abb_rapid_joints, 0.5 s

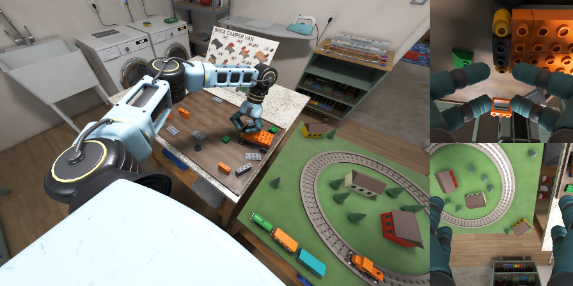R joints 131 6 -119 29 -50 115 111, 546 -166 1301, 0 0 -100, 0 100 0, 112, tips 19 -66 131, 19 66 131, -19 66 131, -19 -66 131. L joints 91 37 -98 73 -75 97 -42, 499 219 955, -32 -3 -95, 20 -98 -4, 18, tips 19 17 109, 19 -17 109, -19 -16 109, -19 17 109. Torso joints 715. Base. Head 40 53. Camera 112 49 1408, 46 39 -80, 64 -76 0
T_ROB_R: MoveAbsJ [131.5,6.3,-118.9,28.9,-50.1,115.5,111.1], vmax, fine, tool0;
T_ROB_R: g_MoveTo 111.7;
T_ROB_R: Set_thumb [18.6,-65.9,131.2];
T_ROB_R: Set_index [18.6,65.7,131.2];
T_ROB_R: Set_middle [-18.6,65.7,131.2];
T_ROB_R: Set_ring [-18.6,-65.7,131.2];
T_ROB_L: MoveAbsJ [90.9,37.2,-98.5,73.5,-75.0,96.6,-42.4], vmax, fine, tool0;
T_ROB_L: g_MoveTo 17.7;
T_ROB_L: Set_thumb [18.6,16.6,109.4];
T_ROB_L: Set_index [18.6,-17.3,109.3];
T_ROB_L: Set_middle [-18.6,-16.5,108.9];
T_ROB_L: Set_ring [-18.6,16.7,109.0];
Set_torso [715.5];
Set_base [0.0,0.0,0.0];
Set_head [40.1,52.6];

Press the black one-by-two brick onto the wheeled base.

T_ROB_R: MoveAbsJ [131.5,6.4,-118.9,29.0,-50.0,115.5,111.1], vmax, fine, tool0;
T_ROB_L: MoveAbsJ [92.4,35.8,-98.5,74.8,-78.0,97.8,-53.0], vmax, fine, tool0;
T_ROB_L: g_MoveTo 3.5;
T_ROB_L: Set_thumb [18.6,8.2,109.5];
T_ROB_L: Set_index [18.6,-9.5,109.3];
T_ROB_L: Set_middle [-18.6,-8.8,108.9];
T_ROB_L: Set_ring [-18.6,8.9,109.1];
Set_base [0.1,0.0,0.0];
